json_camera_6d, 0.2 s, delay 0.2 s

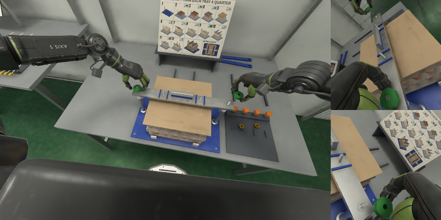R 307 -62 539, 0 51 86, -34 -81 48, 32, tips 16 24 124, 24 71 125, 6 71 125, -10 43 56, -22 42 51. L -131 -105 599, 0 51 86, -100 -1 1, 45, tips 15 -17 124, 24 -77 126, 6 -77 125, -10 -40 66, -22 -39 60. Base. Camera 1413, 0 -51 -86
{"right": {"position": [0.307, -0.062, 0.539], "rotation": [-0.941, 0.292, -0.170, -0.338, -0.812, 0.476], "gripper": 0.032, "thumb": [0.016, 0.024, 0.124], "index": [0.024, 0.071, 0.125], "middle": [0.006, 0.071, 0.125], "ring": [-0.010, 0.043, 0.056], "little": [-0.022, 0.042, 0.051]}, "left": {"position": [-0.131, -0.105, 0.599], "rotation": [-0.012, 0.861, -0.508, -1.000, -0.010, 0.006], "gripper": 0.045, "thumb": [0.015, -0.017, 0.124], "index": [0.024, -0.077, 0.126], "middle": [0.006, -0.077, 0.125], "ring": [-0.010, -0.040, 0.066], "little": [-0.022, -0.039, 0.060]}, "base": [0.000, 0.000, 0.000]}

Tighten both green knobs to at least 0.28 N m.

{"right": {"position": [0.304, -0.059, 0.539], "rotation": [-0.941, 0.292, -0.170, -0.337, -0.812, 0.477], "gripper": 0.016, "thumb": [0.017, 0.037, 0.121], "index": [0.023, 0.063, 0.124], "middle": [0.006, 0.064, 0.123], "ring": [-0.011, 0.043, 0.056], "little": [-0.021, 0.042, 0.051]}, "left": {"position": [-0.131, -0.105, 0.599], "rotation": [-0.012, 0.861, -0.508, -1.000, -0.010, 0.006], "gripper": 0.046, "thumb": [0.015, -0.016, 0.124], "index": [0.024, -0.077, 0.126], "middle": [0.006, -0.077, 0.125], "ring": [-0.010, -0.041, 0.066], "little": [-0.021, -0.040, 0.059]}, "base": [0.000, 0.000, 0.000]}
